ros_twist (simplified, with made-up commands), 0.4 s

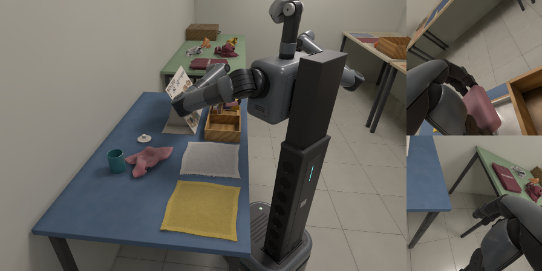R 372 -479 265, 0 0 -100, 100 0 0, 96, tips 17 -13 122, 29 106 123, 6 107 125, -18 107 121. L 418 -69 133, 9 -6 -99, 50 86 -1, 69, tips 18 -3 124, 27 -89 125, 6 -88 125, -14 -43 56. Base. Camera -599 969 789, 66 -54 -52, -63 -77 -1

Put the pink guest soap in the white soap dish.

right_twist: {linear: {x: 0.001, y: 0.000, z: 0.000}, angular: {x: 0.00, y: 0.00, z: 0.00}}
right_gripper: {position: 0.096}
right_thumb: {thumb_x: 0.000, thumb_y: 0.000, thumb_z: 0.000}
right_index: {index_x: 0.000, index_y: 0.000, index_z: 0.000}
right_middle: {middle_x: 0.000, middle_y: 0.000, middle_z: 0.000}
right_ring: {ring_x: 0.000, ring_y: 0.000, ring_z: 0.000}
left_twist: {linear: {x: -0.007, y: -0.016, z: -0.074}, angular: {x: 0.00, y: 0.00, z: -0.57}}
left_gripper: {position: 0.054}
left_thumb: {thumb_x: -0.004, thumb_y: 0.000, thumb_z: 0.000}
left_index: {index_x: 0.000, index_y: 0.000, index_z: 0.000}
left_middle: {middle_x: 0.000, middle_y: 0.000, middle_z: 0.000}
left_ring: {ring_x: 0.000, ring_y: 0.000, ring_z: 0.000}
cmd_vel: {linear: {x: 0.000, y: 0.000}, angular: {z: 0.000}}
